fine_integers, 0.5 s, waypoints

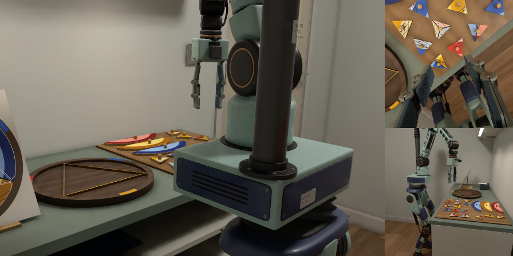R 389 -262 214, -1 1 -100, -45 -89 0, 57. Base. Camera -412 671 410, 66 -72 -22, -73 -68 4
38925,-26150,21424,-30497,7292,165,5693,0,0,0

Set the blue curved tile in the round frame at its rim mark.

56189,-28301,15278,-26882,16247,-65,2427,-7,-14,0
